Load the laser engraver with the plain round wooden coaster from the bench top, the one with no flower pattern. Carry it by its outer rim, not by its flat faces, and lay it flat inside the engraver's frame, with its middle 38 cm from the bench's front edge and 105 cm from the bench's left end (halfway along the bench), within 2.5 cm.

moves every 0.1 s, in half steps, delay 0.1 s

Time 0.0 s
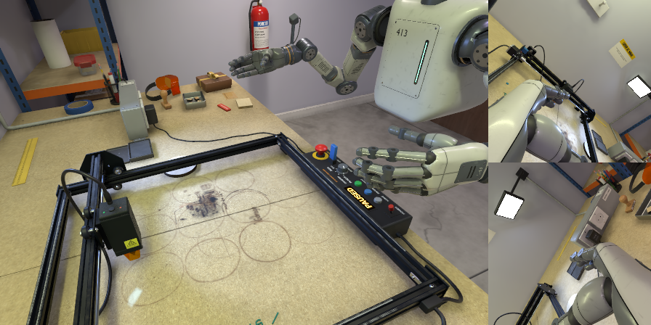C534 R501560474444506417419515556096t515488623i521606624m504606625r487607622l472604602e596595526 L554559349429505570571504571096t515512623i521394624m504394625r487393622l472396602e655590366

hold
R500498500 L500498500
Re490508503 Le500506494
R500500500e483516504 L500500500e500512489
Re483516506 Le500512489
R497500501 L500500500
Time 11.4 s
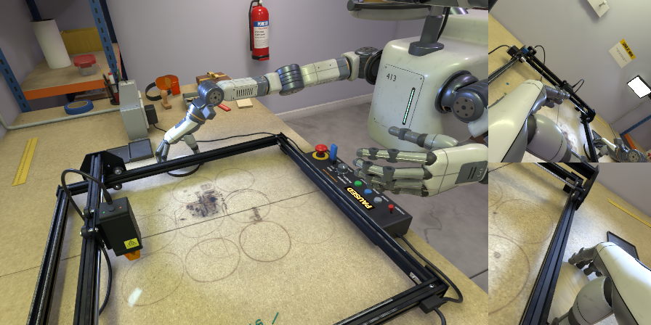C534 R450616424499599487403496476093t515491624i521599626m504600625r487595621l472596607e533572470 L554559349429505571571505570096t515512623i521394624m504394625r487393622l472396602e653604350

Ri500486501
hold
R499498502
R500494506
R499490519t499526504r501498500
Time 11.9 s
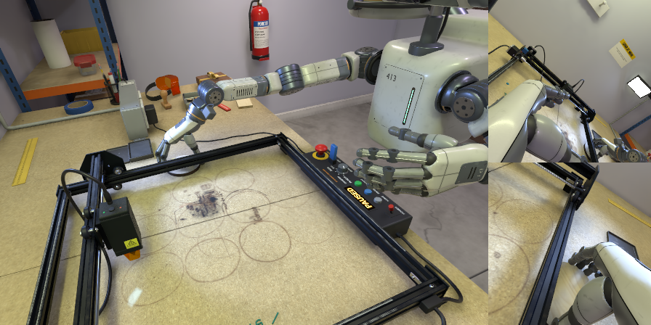C534 R450616424499599487403496476093t516490624i521597625m504598625r487594622l472593608e533572470 L554559349429505571571505570096t515512623i521394624m504394625r487393622l472396602e653604350

R499488530
R500488539
R502486539
R500478532
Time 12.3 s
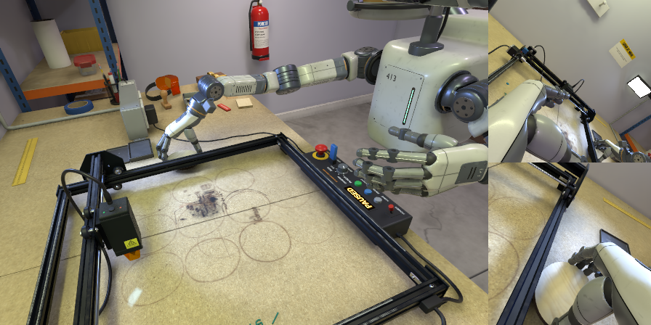C534 R450614430499599487403496476093t515490624i521597625m504598625r488594622l472593608e531574478 L554559349429505571571505570096t515512623i521394624m504394625r487393622l472396602e653604350

R501470520
R501458509
R501452503
R500454500
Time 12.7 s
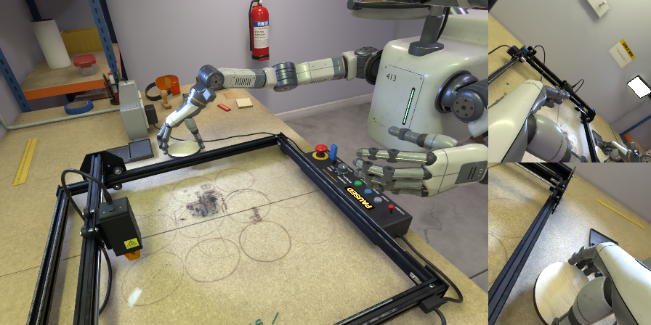C534 R450608435499599487403496476093t515490624i521597625m504598625r488594622l472593608e531573483 L554559349429505571571505570096t515512623i521394624m504394625r487393622l472396602e653604350

R501462498
R500472500
R500480500
R500490500
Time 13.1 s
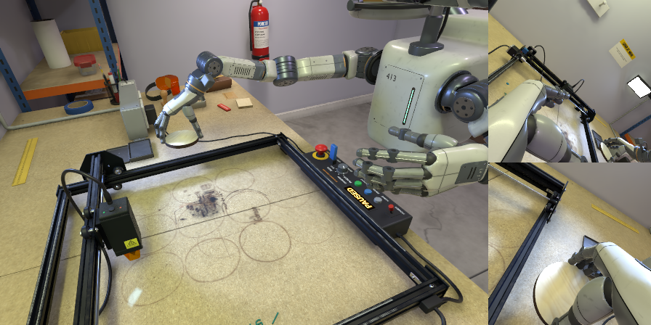C534 R450599435499599487403496476093t515490624i521597625m504598625r488594622l472593608e530568481 L554559349429505571571505570096t515512623i521394624m504394625r487393622l472396602e653604350

hold
Ri498486502
hold
hold
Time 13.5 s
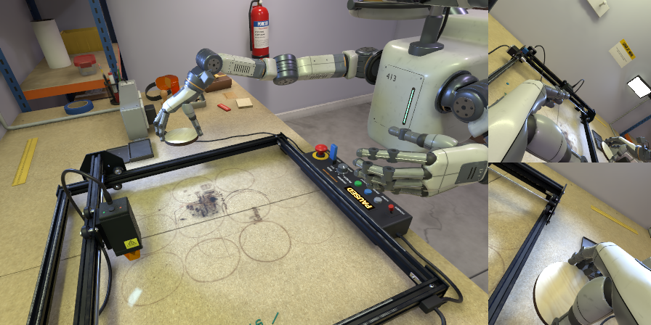C534 R450598435499599487403496476093t515490624i521598625m504598625r488594622l472593608e531567481 L554559349429505571571505570096t515512623i521394624m504394625r487393622l472396602e653604350

R504496495
R509492488500498500500
R516488476500494500500
R524486460500492500500
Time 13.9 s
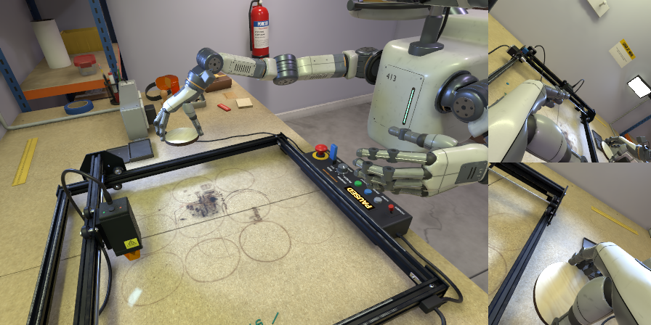C534 R451597434499599487403496476093t515490624i521598626m504599625r487594622l472593608e531567481 L554559349429505571571505570096t515512623i521394624m504394625r487393622l472396602e653604350

R537488444500490500500
R545494432500488500500
R551498421500486500500
R555502416500486500500
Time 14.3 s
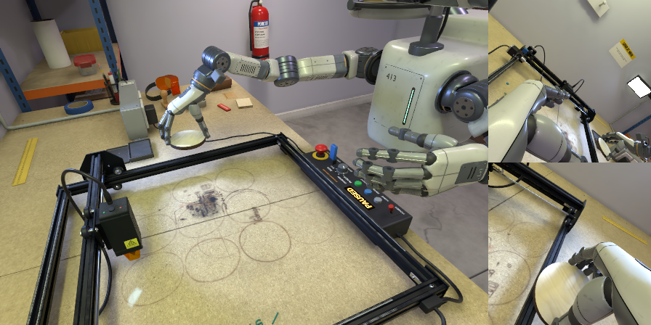C534 R458595422500599487405495469093t515490624i521598626m504599625r487594622l472593608e531568478 L554559349429505571571505570096t515512623i521394624m504394625r487393622l472396602e653604350

R558506413501484498500e509500467
R559508412501484498500t499525504m501491501
R556510413500484500500
R557516411500484500500
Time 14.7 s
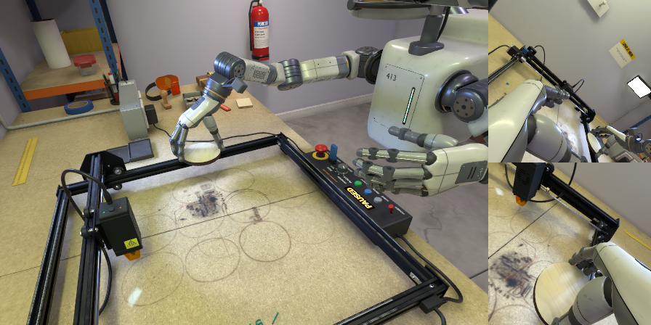C534 R470596404501599487409496458093t515490624i521598626m504599625r487594622l472593608e533569470 L554559349429505571571505570096t515512623i521394624m504394625r487393622l472396602e653603350

R556520413500484500500
R556522415500484500500e523496449
R553528420500484500500e523492453
R549530425498486499500e524488456
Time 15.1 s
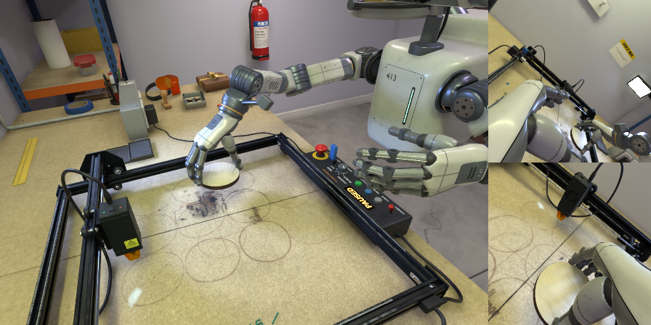C534 R483600384503599488415496447093t515490624i521598626m504599625r487594622l472593608e537569459 L554559349429505571571505570096t515512623i521394624m504394625r487393622l472396602e653604350

R545536432498488499500e526490457
R536538441499488502500e528494457
R526538457499490502500e528500462 Le500502500
R520538467500492500500e528504468
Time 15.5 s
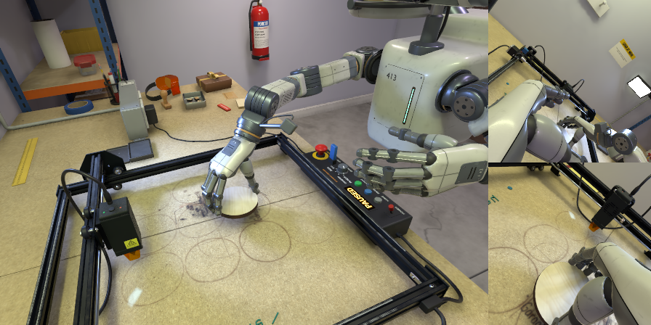C534 R492608369504599488421496439093t515490624i521598626m504599625r487594622l472593608e543567449 L554559349429505571571505571096t515512623i521394624m504394625r487393622l472396602e653603350

R513536479500494500500
R507530488500494500500
R504522495
R501514498
